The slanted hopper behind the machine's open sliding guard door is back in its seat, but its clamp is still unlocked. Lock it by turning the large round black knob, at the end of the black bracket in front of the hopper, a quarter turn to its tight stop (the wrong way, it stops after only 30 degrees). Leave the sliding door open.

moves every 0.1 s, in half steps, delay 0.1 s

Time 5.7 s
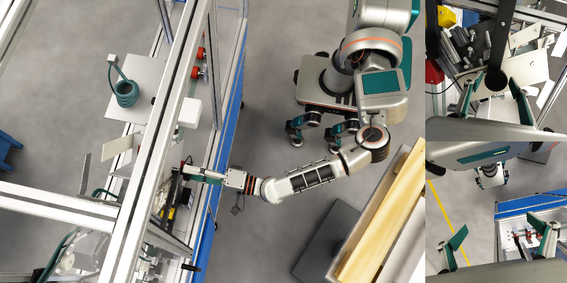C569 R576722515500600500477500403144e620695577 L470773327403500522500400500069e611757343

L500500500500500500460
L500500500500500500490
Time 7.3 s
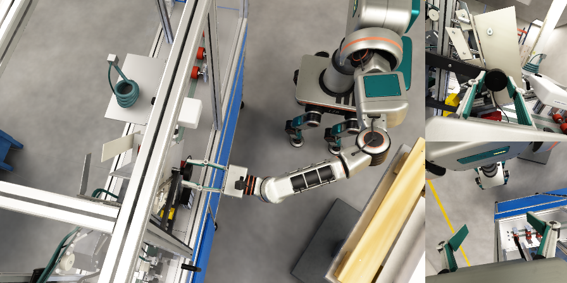C569 R577722515500600500477500403144e620695577 L470772327403500523523493597056e612762342

L499502498484500503500
L499502498488500502500
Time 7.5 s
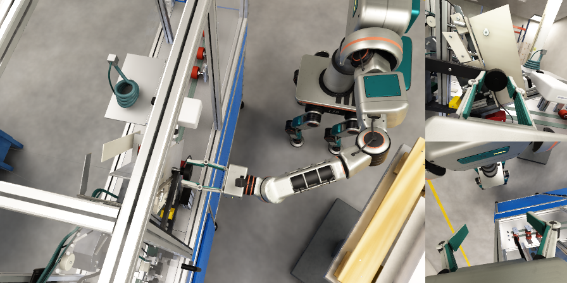C569 R577722515500600500477500403144e620695577 L470772327403500523523500597056e612762342

hold
L499500498500500500500
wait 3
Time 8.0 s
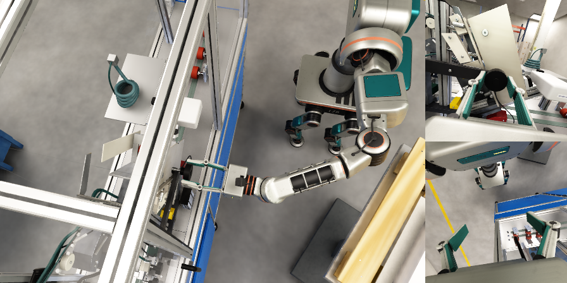C569 R577722515500600500477500403144e620695577 L470772327403500523523501597056e612762342

hold
hold
L500500500500500500500
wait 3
L500500500500500500524
hold
hold
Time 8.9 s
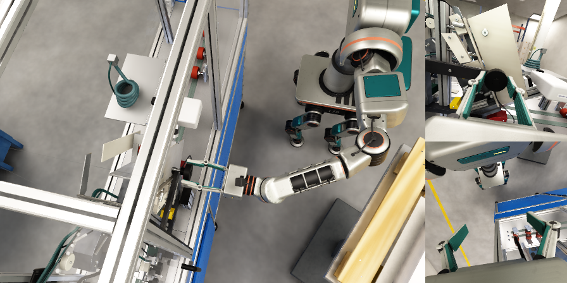C569 R576722515500600500477500403144e620695577 L470772327403500523523501597056e612762342

hold
hold
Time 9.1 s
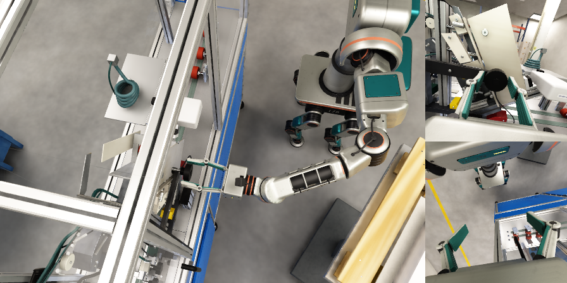C569 R576722515500600500477500403144e620695577 L470772327403500523523501597074e612762342

hold
L502500499500500500510
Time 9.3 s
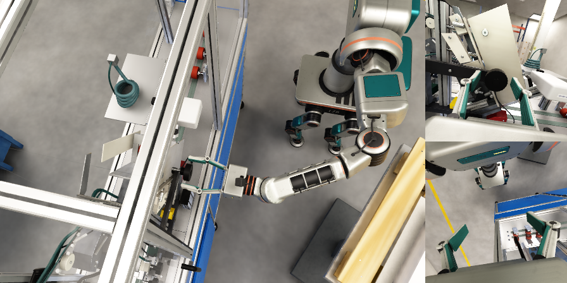C569 R577722515500600500477500403144e620695577 L470772327403500523523501597080e612762342

L513500497
L529500494500500500509
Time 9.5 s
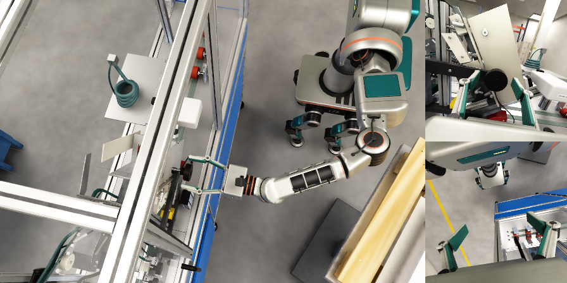C569 R576722515500600500477500403144e620695577 L470772327403500523523501597090e613762342

L555500488
L581498482
